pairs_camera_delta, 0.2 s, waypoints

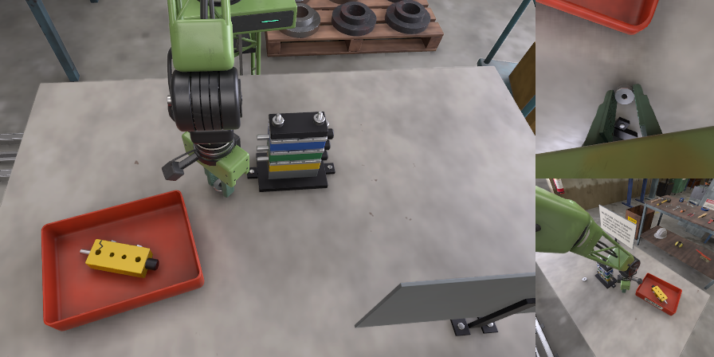R -90 18 733, -3 53 85, -77 -56 32, 28. Base. Camera 638, 3 -53 -85

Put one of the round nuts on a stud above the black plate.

position x=+0 y=+0 z=+0 rotation rx=+0.0 ry=+0.0 rz=+0.1 grip=-5 | base forward=+0 left=+0 turn_left=+0.0
